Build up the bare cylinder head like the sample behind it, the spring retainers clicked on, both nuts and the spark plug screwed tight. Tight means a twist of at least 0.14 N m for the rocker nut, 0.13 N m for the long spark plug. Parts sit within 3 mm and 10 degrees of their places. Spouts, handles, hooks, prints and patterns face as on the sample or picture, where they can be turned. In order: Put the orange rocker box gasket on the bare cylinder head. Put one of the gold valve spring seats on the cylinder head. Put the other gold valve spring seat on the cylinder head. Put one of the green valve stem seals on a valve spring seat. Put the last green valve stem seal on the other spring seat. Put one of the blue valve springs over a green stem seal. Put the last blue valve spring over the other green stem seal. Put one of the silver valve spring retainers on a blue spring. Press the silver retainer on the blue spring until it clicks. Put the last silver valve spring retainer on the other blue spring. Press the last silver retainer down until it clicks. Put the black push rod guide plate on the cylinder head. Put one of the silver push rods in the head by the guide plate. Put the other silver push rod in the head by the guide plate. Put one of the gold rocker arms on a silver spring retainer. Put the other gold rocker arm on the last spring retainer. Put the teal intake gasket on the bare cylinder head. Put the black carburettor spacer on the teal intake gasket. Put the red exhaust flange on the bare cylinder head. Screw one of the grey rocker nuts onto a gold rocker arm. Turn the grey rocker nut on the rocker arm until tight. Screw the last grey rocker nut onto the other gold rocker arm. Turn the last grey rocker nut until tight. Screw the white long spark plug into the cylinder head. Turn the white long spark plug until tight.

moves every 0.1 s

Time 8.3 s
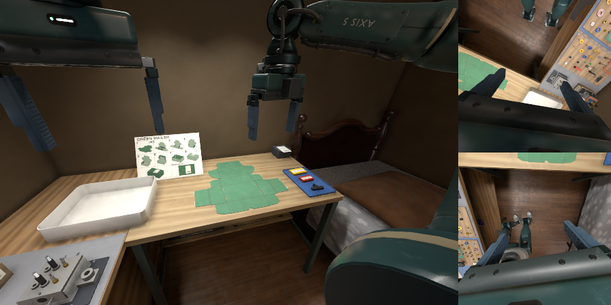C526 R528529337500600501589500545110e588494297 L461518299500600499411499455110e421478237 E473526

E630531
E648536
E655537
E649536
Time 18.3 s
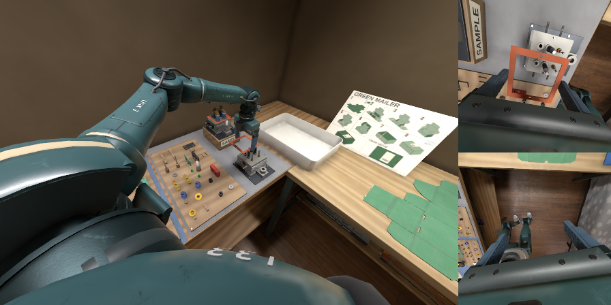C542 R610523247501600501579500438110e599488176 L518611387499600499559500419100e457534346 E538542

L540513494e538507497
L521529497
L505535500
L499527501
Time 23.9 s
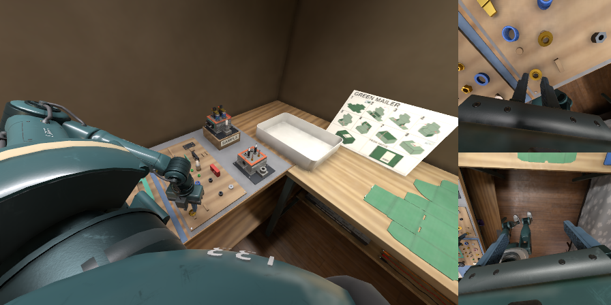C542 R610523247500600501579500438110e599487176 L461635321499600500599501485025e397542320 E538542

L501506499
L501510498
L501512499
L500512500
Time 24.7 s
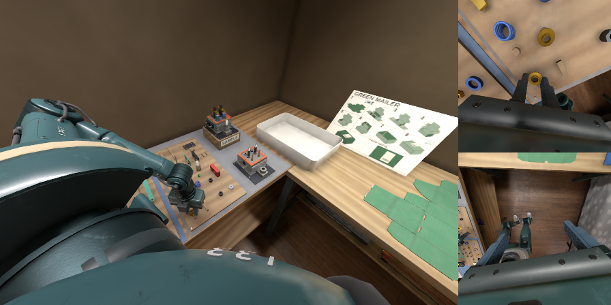C542 R610523247500600501579500438110e599487176 L461641320499600500599501485024e400543324 E538542

hold
hold
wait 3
L500500500
L500494501
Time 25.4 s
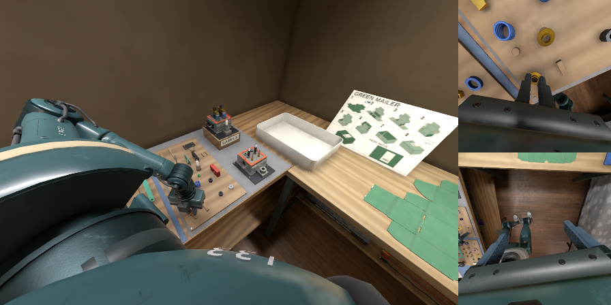C542 R610523247500600501579500438110e599487176 L461641320499600500599501485015e400543323 E538542

L503487503
L512480511500496500500
L523477520499493500500
L533477530499490500500e520500518
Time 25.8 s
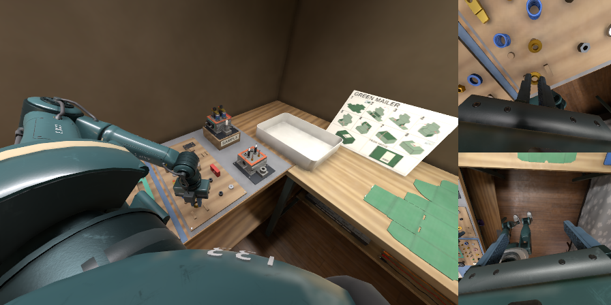C542 R610523247501600501579500438110e599487176 L466634325499600499599501490015e401542324 E538542

L538481535500488500500e527502523
L540483535500487500500e531501525
L540483536500487499500
L540482537501487499500
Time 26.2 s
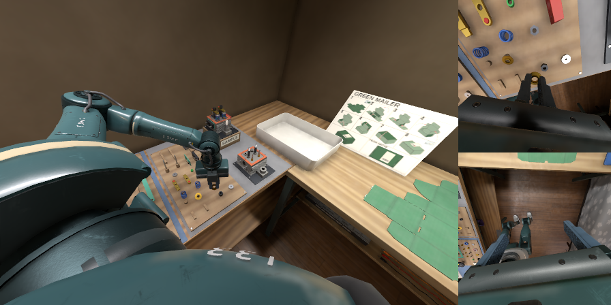C542 R610523247500600501579500438110e599487176 L485626341499600499599501510015e413543334 E538542

L541483537500487500500
L540483537500488500500
L541483537500488500500
L540483537501487499500e539493514
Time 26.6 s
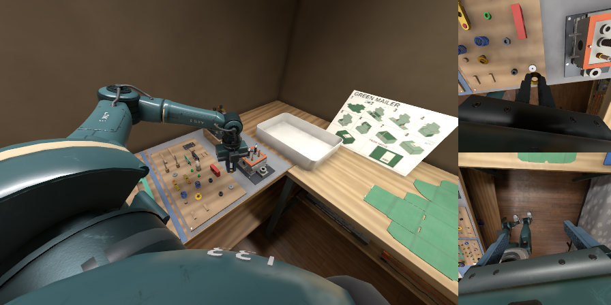C542 R610523247501600501579500438110e599487176 L499620354499600498597501526015e429542342 E538542

L540483537501487500500e542494512
L540483537501488500500e544495510
L540484536500488500500
L540484537500487499500
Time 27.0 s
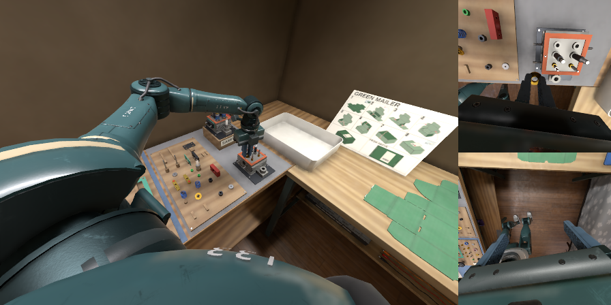C542 R610523247500600501579500438110e599487176 L518612371499600499589501545015e447540346 E538542

L540487537501487500500
L536497535501488500500
L531506529501490500500
L518513518501494500500
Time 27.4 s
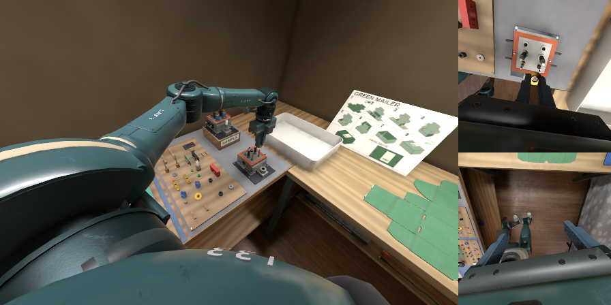C542 R610523247501600501579500438110e599487176 L533611384499600499581501558015e469542345 E538542

L507515508
L499511503
hold
hold
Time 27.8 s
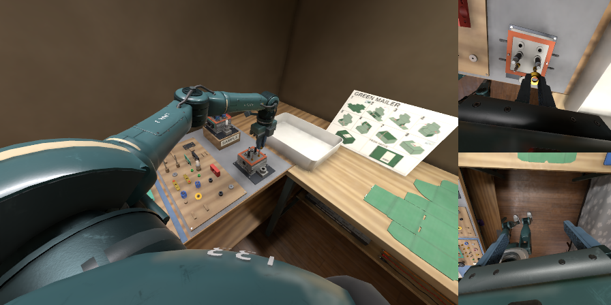C542 R610523247500600501579500438110e599487176 L533615385499600500581501559015e473544344 E538542

L500500500
hold
L500502500
L501505500
L501508500
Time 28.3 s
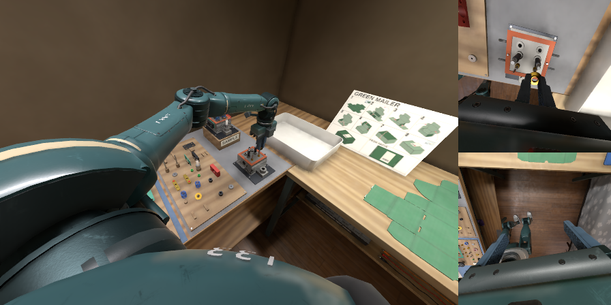C542 R610523247500600501579500438110e599487176 L534616385499600499581501559015e473545344 E538542

L501508500
L500508500
L500509500
L500512500
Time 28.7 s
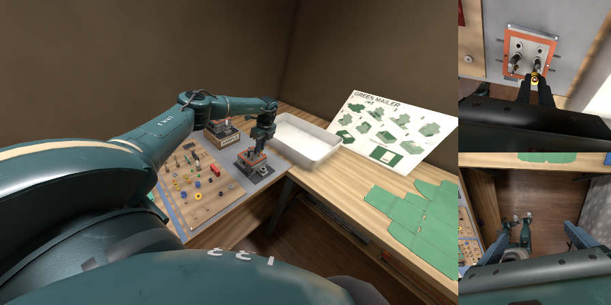C542 R610523247500600501579500438110e599487176 L534620385499600499581501559015e474547344 E538542

L500514500
L500514500
L500513500
L500511500
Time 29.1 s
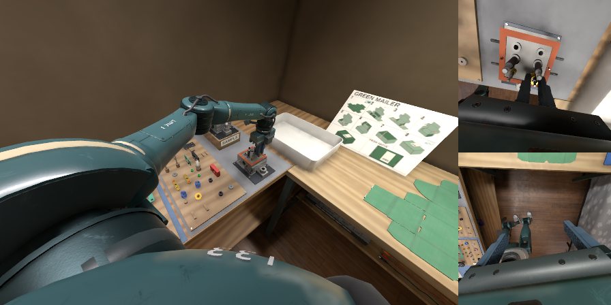C542 R610523247500600501579500438110e599487176 L534625385499600499581501559015e475550343 E538542

L500510500
L500508500
L500507500
hold
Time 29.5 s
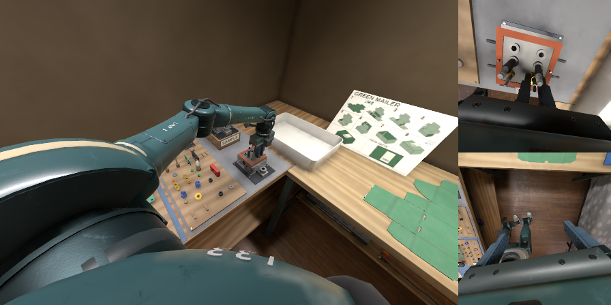C542 R610523247500600501579500438110e599487176 L534628385499600499581501559015e476552343 E538542

hold
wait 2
L499501500500499500510
L499501500500499500507
hold
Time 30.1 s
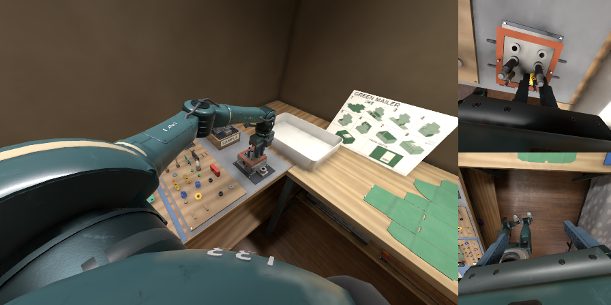C542 R610523247500600501579500438110e599487176 L534628385499600500580501560022e476552343 E538542

L500501500
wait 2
L500500500
L500496500
L500490500
L500479500
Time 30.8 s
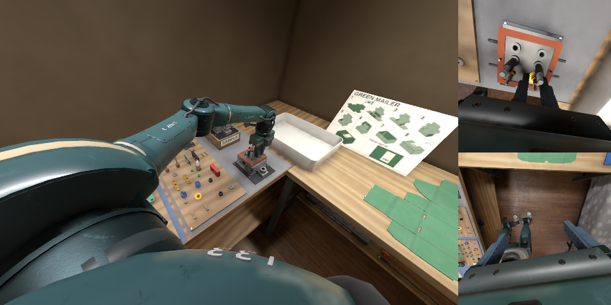C542 R610523247500600501579500438110e599487176 L534627385499600500580501560022e475551343 E538542

L499469499
L496462497501501501500
L490461493502501501503
L478474485503502502500
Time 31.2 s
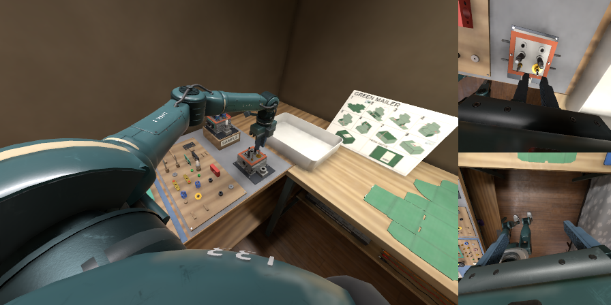C542 R610523247500600501579500438110e599487176 L532612384499600501581500559025e469543345 E538542

L467490477505502504500
L462500473506503505500
L462502473506503505500e458490499
L463506474505503505500e464494498
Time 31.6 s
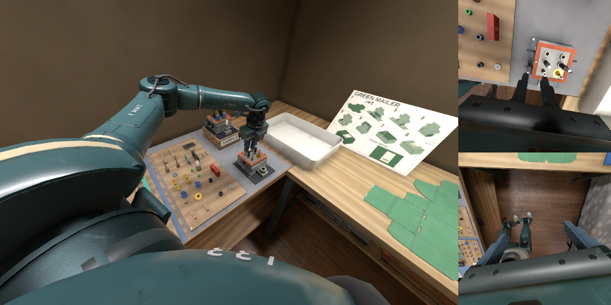C542 R610523247500600501579500438110e599487176 L517610374493599510583500556025e451538346 E538542

L463511474505502504500e466498496
L465518475505502504500e470503496
L467524477505502504500e476506496
L468526479505502504500
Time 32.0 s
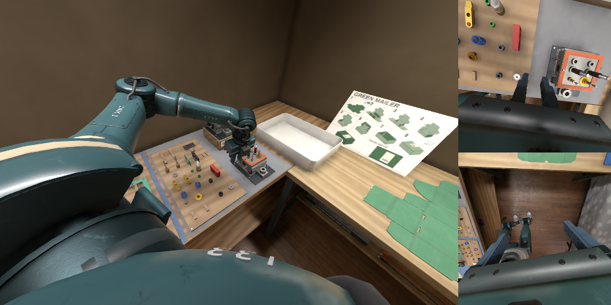C542 R610524247500600501579500438110e599488176 L503617364488598518585501553025e438539345 E538542

L468527479505502504500
L468526478505503504500
L467524478505503503500
L465519477506502503500
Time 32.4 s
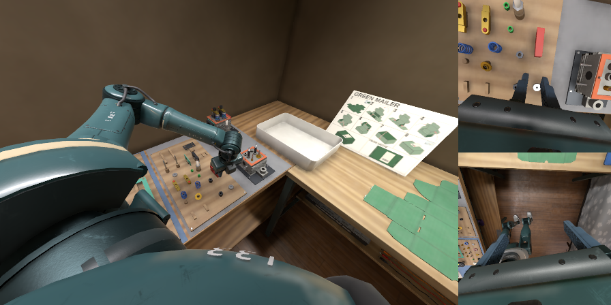C542 R610523247500600501579500438110e599488176 L489627355484595526587501550025e429543342 E538542

L464515476506502504500
L463512475506503504500e478504490
L463511475506503504500e480503490
L467510477506502503500e482505490
